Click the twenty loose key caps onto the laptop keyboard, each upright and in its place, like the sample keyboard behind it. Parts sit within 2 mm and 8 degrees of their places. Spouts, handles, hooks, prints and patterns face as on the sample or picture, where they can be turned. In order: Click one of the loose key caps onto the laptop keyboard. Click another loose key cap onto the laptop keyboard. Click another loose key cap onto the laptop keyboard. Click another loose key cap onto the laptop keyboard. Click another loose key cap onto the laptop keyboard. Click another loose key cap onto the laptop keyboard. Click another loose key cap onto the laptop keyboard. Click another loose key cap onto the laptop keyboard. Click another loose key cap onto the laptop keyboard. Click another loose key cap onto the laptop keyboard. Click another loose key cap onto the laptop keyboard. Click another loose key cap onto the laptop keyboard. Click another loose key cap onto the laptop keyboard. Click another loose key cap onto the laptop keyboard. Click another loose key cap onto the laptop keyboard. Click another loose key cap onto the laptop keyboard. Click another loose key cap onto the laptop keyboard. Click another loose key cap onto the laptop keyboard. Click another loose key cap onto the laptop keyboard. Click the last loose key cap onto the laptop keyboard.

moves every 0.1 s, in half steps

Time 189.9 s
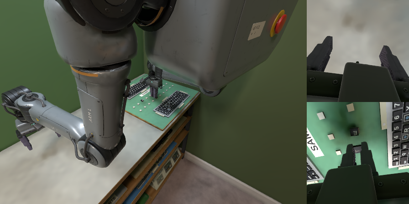C535 R504640463499600500577501436015e568581399 L387628360500600500576500565094e467580319

R587500468499496498500
R577504471500496500500
R567506474500496500500
R548508481500496500500
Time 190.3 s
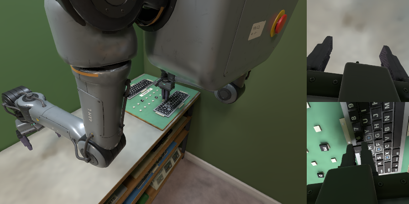C535 R522640456500600500579500439015e580581388 L387628360500600500576500565094e467580319

R532508489500496500500
R515504495
R504502498499498498500
hold
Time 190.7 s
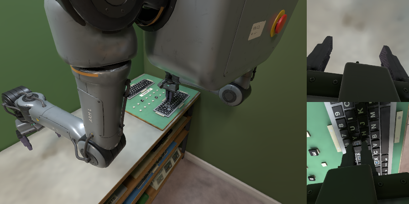C535 R526641455500600500580500441015e582581385 L387628360500600500576500565094e467580318

hold
R498510501
R498518501
R500516500
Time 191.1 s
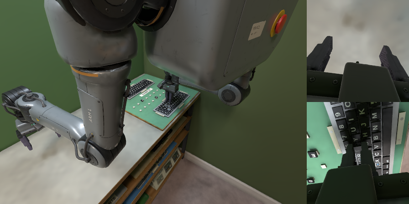C535 R526643455500600500581500441015e582581385 L387628360500600500576500565094e467580318

R500512500501500502510
R500506500501500502507
R499502498500500500500
hold
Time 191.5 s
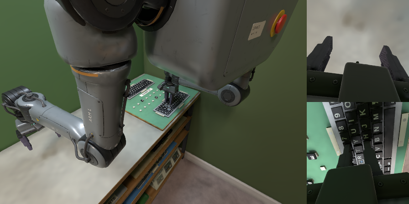C535 R526645455500600500581500441025e581581384 L387628360500600500576500565094e467580318

hold
hold
R500500500
hold
hold
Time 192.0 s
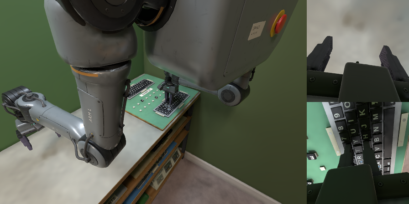C535 R526645455500600500581500441022e581581384 L387628360500600500576500565094e467580318

R498496501
R495492503
R487494511
R483500515
